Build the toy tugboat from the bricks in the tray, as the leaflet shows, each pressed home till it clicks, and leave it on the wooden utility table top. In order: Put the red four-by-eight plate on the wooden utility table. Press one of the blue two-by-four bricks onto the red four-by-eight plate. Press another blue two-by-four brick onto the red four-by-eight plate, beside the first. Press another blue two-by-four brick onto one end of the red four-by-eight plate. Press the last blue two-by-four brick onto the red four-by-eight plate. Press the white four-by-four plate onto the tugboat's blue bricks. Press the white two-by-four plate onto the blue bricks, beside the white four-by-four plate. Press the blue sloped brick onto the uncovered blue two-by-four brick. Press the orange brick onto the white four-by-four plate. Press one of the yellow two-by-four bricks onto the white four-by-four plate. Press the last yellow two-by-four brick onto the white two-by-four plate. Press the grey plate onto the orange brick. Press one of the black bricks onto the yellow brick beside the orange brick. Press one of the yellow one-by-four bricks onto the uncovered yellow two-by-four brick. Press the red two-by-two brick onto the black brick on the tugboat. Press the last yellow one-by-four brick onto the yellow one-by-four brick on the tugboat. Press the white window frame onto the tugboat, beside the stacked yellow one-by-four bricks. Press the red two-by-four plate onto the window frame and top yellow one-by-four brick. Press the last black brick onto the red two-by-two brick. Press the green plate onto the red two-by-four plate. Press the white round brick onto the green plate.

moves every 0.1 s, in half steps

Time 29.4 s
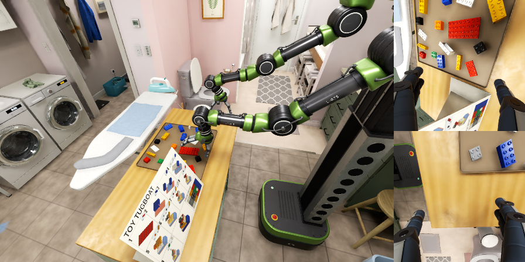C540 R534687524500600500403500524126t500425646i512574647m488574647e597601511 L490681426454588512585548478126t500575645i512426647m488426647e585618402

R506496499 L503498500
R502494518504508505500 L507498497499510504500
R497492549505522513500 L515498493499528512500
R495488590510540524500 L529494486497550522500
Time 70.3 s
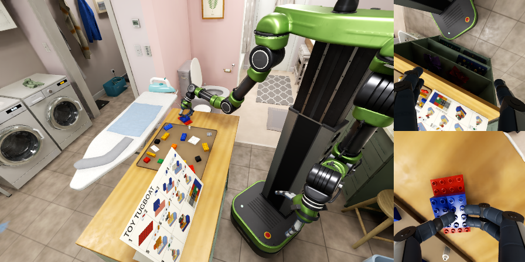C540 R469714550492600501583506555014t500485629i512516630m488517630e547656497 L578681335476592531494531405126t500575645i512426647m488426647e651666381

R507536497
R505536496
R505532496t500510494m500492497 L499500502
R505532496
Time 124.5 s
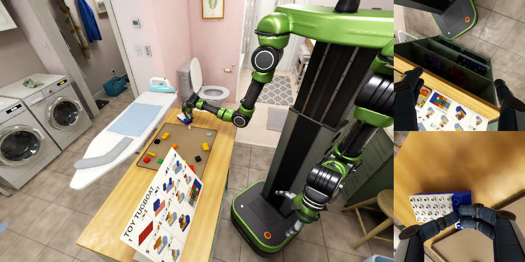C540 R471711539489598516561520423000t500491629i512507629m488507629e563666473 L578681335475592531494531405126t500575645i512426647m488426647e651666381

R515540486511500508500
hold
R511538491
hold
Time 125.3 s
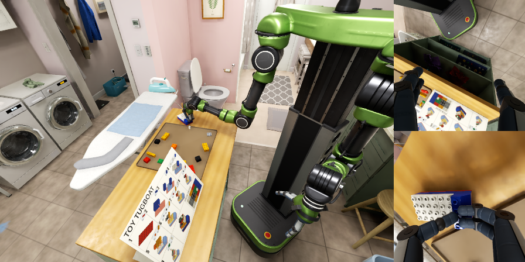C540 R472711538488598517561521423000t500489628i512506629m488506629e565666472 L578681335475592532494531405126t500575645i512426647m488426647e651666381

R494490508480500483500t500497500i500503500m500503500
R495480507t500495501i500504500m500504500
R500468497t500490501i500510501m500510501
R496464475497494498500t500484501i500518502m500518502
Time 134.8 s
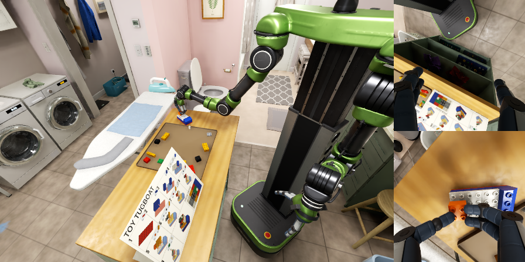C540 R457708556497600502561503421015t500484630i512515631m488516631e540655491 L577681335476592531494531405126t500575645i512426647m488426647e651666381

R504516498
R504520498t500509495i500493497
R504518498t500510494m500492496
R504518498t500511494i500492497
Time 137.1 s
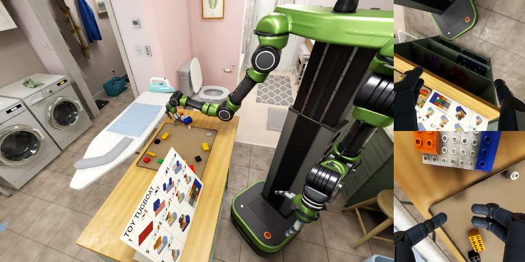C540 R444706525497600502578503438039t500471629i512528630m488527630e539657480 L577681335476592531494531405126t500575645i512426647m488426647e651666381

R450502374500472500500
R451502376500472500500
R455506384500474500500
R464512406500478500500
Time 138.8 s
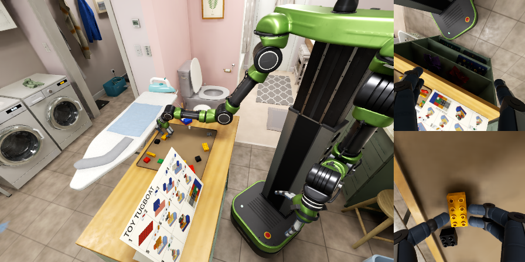C540 R433715496498600501591503458028t500476629i512522630m488521630e535657472 L577681335476592531494531405126t500575645i512426647m488426647e651666381

Rt500504501i500496501m500496501
Rt500504501i500496501m500496501
Rt500504500i500495500m500495500
Rt500505500i500495500m500495500
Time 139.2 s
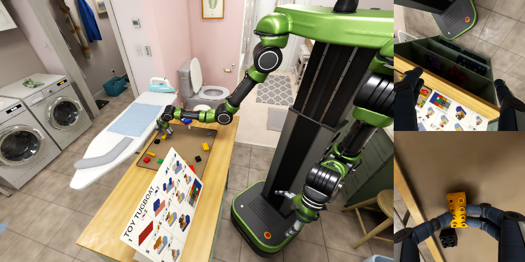C540 R433716496497600501591503458018t500481630i512517631m488516631e535657472 L577681335476592531494531405126t500575645i512426647m488426647e651666381

R503496500t500505500i500495500m500495500
R503484500t500505500i500495500m500495500
R503472500t500500499i500495500m500500499
R503462500t500504497i500498498m500496497
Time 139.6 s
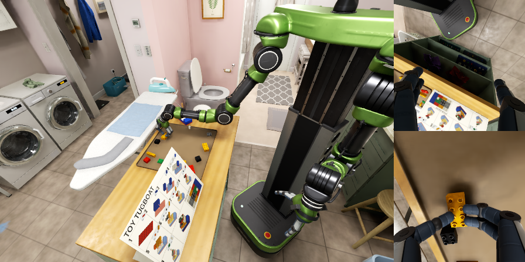C540 R433713496497600501591503458014t500482630i512513632m488514631e535657472 L577681335476592531494531405126t500575645i512426647m488426647e651666381

R503462500t500508494i500495496m500494496
R503472500t500509495
R503484500
hold
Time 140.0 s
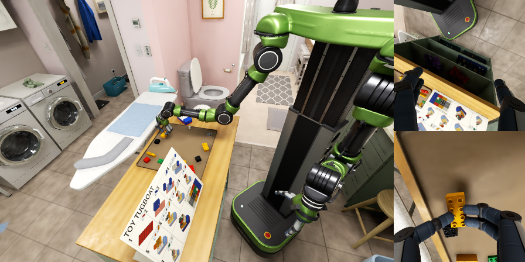C540 R433709496497600501591503458014t500483630i512514631m488514631e535657472 L577681335476592531494531405126t500575645i512426647m488426647e651666381

hold
hold
R507476510500506500500
R515456523500512500500
R533448553500520500500
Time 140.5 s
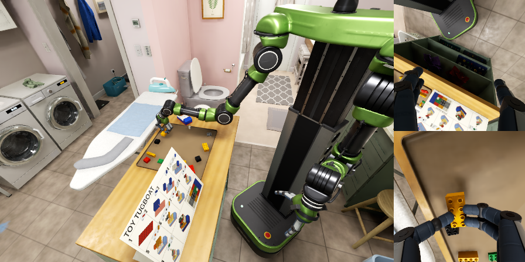C540 R434705498497600501589503455014t500483630i512514631m488514631e535657472 L577681335476592531494531405126t500575645i512426647m488426647e651666381

R550458582500524500500
R563474604500528500500
R569484613500530500500
R570490616500530500500
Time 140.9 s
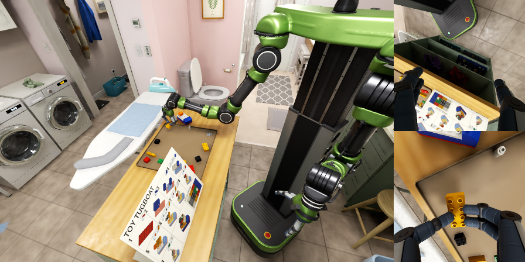C540 R443701514497600501581503441014t500483630i512514631m488514631e539658476 L577681335476592531494531405126t500575645i512426647m488426647e651666381

R570494616500530500500
R570494616500530500500
R570494616500530500500
R568494612500530500500
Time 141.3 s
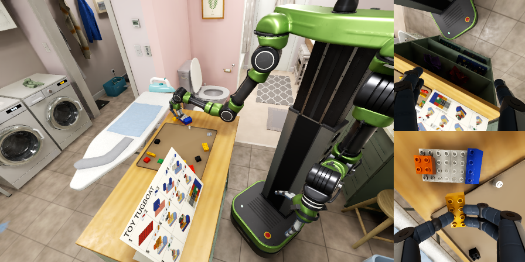C540 R454701533497600501570502429014t500483630i512514631m488514631e543659481 L577681335476592531494531405126t500575645i512426647m488426647e651666381

R564496607500528500500
R555500588502524501500
R542506569503518500500
R524522542503512500500
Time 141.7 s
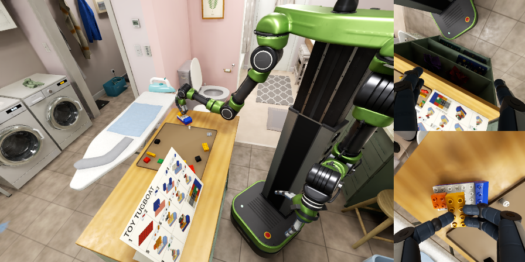C540 R462701547497600502560503420014t500483630i512514631m488514631e545659485 L577681335476592531494531405126t500575645i512426647m488426647e651666381

R511534523
R504534508
R502524501
R503510500
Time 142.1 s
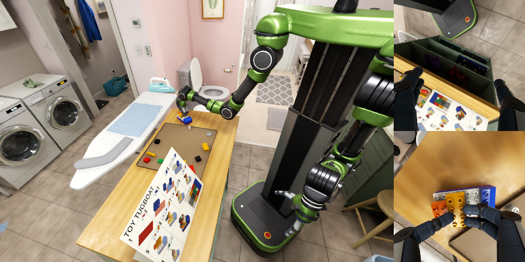C540 R462706549498600502559503419014t500483630i512514631m488514631e545659486 L577681335476592531494531405126t500575645i512426647m488426647e651666381

R503502500
hold
R503498500
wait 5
R502498501
R502500501499500502500
R502502501
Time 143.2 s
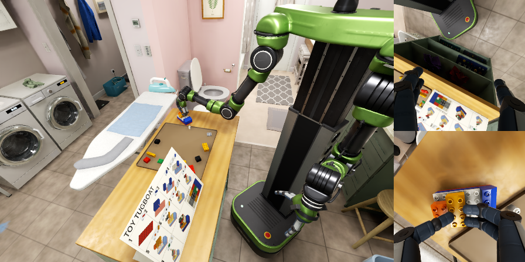C540 R462707550498600502559503419014t500483630i512514631m488514631e545659486 L577681335476592531494531405126t500575645i512426647m488426647e651666381

R503506500
R503510500
R504516498
R504524498t500509495m500494498
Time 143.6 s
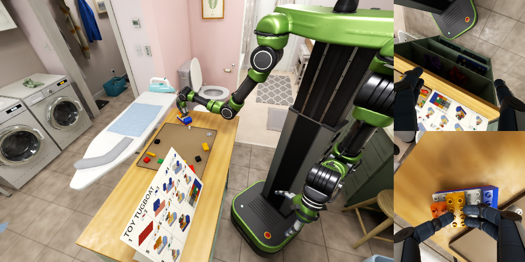C540 R462708550497600502559503419014t500483629i512514630m488514631e545659486 L577681335476592531494531405126t500575645i512426647m488426647e651666381

R507534497t500510494i500494497m500493497
R508534496t500511494m500492497
R508532496t500511494i500492497m500491496
hold
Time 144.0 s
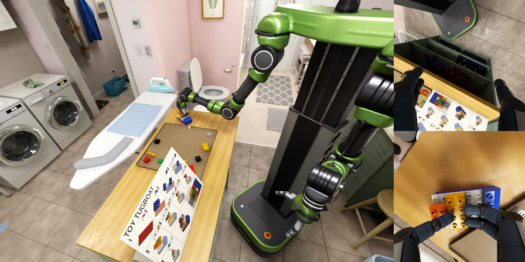C540 R462709550496600503558505419015t500483628i512514629m488515630e546659486 L578681335475592532494531405126t500575645i512426647m488426647e651666381

hold
hold
R504514498t500506498i500496499m500495499
R503500500t500500501i500499500m500499500
R503494500t500499500i500502500m500502500
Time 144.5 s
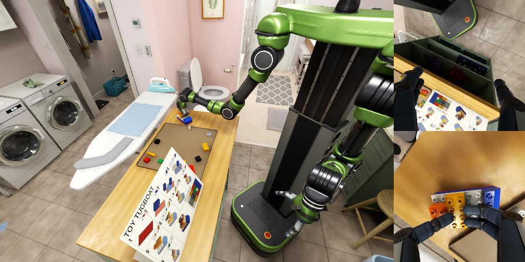C540 R462709550496600503558504419015t500482628i512514629m488514630e546659486 L578681335476592531494531405126t500575645i512426647m488426647e651666381

R503490500t500497500i500503500m500503500
R503480500t500495500i500505500m500505500
R505470493t500491501i500509501m500510501
R514470473500504500500t500486503i500515502m500515501
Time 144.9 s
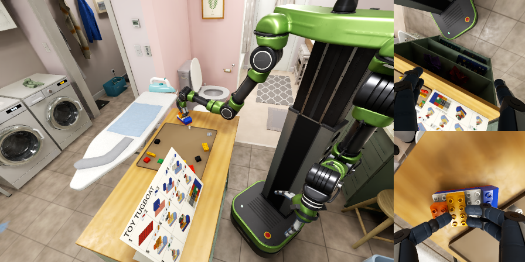C540 R462707550497600502559503419024t500478628i512519629m488519630e546659486 L577681335476592531494531405126t500575645i512426647m488426647e651666381

R528480446500506500500t500489502i500513502m500513501
R545492412500512500500
R558498387498516499500
R564500372498518499500i500502500
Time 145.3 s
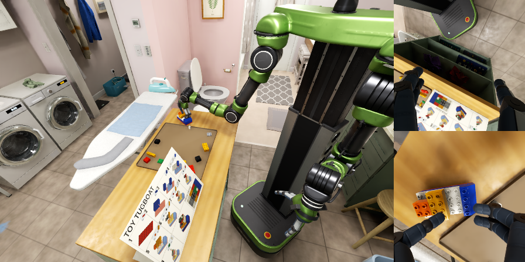C540 R468705538497600502554503416047t500467630i512531631m488531631e553663479 L577681335476592531494531405126t500575645i512426647m488426647e651666381

R568500367498518499500
R569502365498518499500
R569502365498518499500
R568502367498518499500
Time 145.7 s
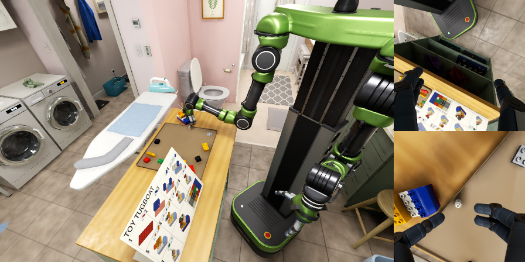C540 R478705516498600502545503411048t500467630i512532631m488532631e566667469 L577681335476592531494531405126t500575645i512426647m488426647e651666381

R566502366500518497500
R566502366498518499500
R567502364498518499500
R569502365498518499500
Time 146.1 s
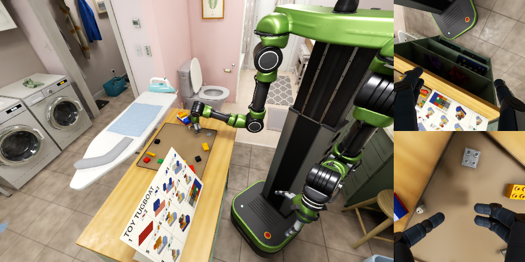C540 R489706495498600502536503407048t500467630i512532631m488532631e580668464 L577681335476592531494531405126t500575645i512426647m488426647e651666381

R568504367498518499500
R566504370498518499500
R561508379497518498500
R551516401497516498500
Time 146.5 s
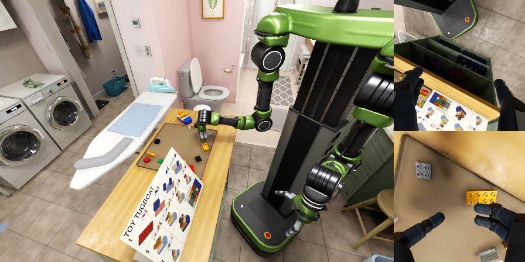C540 R500706473499600502526503404048t500467630i512532631m488532631e589667465 L578681335476592531494531405126t500575645i512426647m488426647e651666381

R538522426497512498500
R521528456
R511528478
R503524492
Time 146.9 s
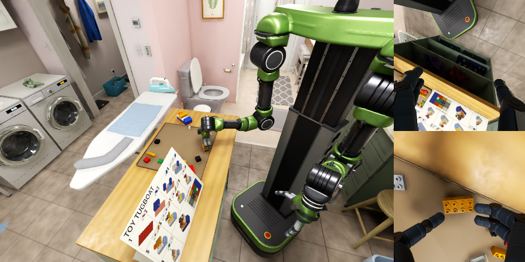C540 R504710464499600502521502402048t500467630i512532631m488532631e591667467 L578681335476592531494531405126t500575645i512426647m488426647e651666381

R501516498
hold
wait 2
R502500501
hold
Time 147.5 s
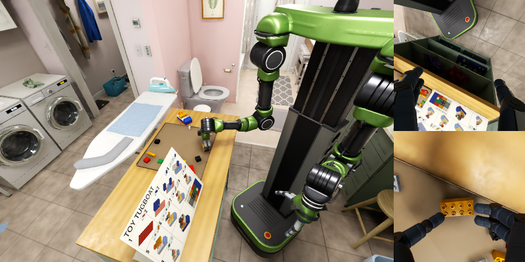C540 R504712464500600501521501402048t500467630i512532631m488532631e591667467 L578681335476592531494531405126t500575645i512426647m488426647e651666381

hold
R500502503
hold
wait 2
R502508501
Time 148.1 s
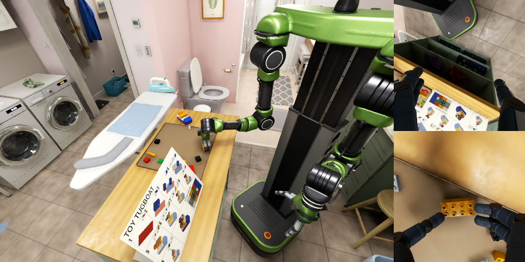C540 R504713464500600501521501402048t500467630i512532631m488532631e591667467 L578681335476592531494531405126t500575645i512426647m488426647e651666381

R502516504
R502518504
R503514502
hold
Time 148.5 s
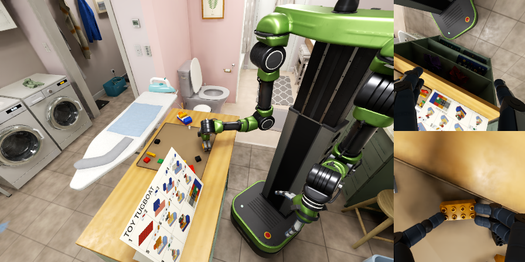C540 R504715464500600501521501402048t500467630i512532631m488532631e591667467 L578681335476592531494531405126t500575645i512426647m488426647e651666381

hold
R502500501
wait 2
Rt500505499i500495499m500495499
hold
Rt500499500i500500499m500499500
Rt500502499i500499500m500499500
Rt500502499
Rt500505498i500496499m500497499
R502494501
R502480501
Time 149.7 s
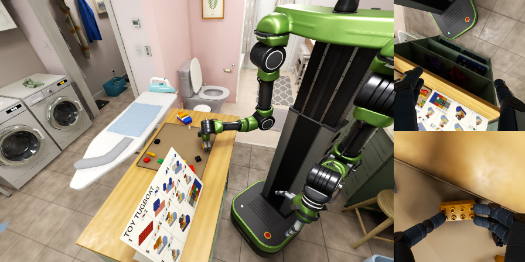C540 R504715464500600501521501402044t500469629i512530631m488530631e592667467 L578681335476592531494531405126t500575645i512426647m488426647e651666381

R502468501
R500460500t500505499i500496499m500496499
R502468501t500506498
R500478500
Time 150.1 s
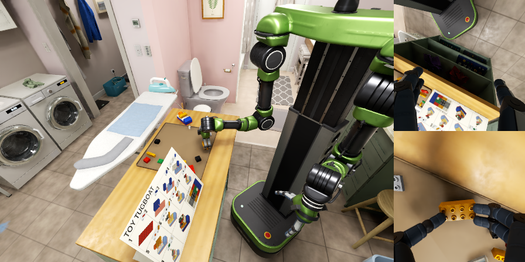C540 R504710464500600501521501402044t500469629i512530631m488530631e591667467 L578681335476592531494531405126t500575645i512426647m488426647e651666381

Rt500507497i500495498m500494498
hold
Rt500508497i500494498
hold
R500496503500502500500t500509497i500493498m500492498
